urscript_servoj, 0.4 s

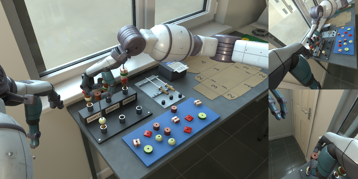R joints 100 23 -66 96 63 -68 46, 766 149 1008, -16 30 -94, 88 47 0, 10, tips 25 36 133, 26 76 135, 8 56 79. L joints 94 67 -43 99 102 -83 -27, 693 384 1117, 0 0 -100, -54 84 0, 119, tips 22 14 152, 30 -130 154, 6 -130 154. Torso joints 416. Base. Camera 207 548 1576, 53 -57 -62, -75 -66 -3
servoj([1.7469, 0.3961, -1.1478, 1.6755, 1.1009, -1.1814, 0.8073]) # right
rq_move(234) # right
set_thumb([0.025, 0.036, 0.133]) # right
set_index([0.026, 0.076, 0.135]) # right
set_middle([0.008, 0.056, 0.079]) # right
servoj([1.6480, 1.1745, -0.7503, 1.7362, 1.7830, -1.4427, -0.4790]) # left
rq_move(0) # left
set_thumb([0.022, 0.014, 0.152]) # left
set_index([0.030, -0.130, 0.154]) # left
set_middle([0.006, -0.130, 0.154]) # left
set_torso([0.416])
set_base([0.000, 0.000, 0.0000])

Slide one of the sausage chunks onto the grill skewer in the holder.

servoj([1.7169, 0.3976, -1.1566, 1.6746, 1.0762, -1.1592, 0.8041]) # right
rq_move(255) # right
set_thumb([0.024, 0.040, 0.131]) # right
set_index([0.027, 0.071, 0.133]) # right
set_middle([0.009, 0.056, 0.079]) # right
set_base([0.000, 0.000, -0.0001])
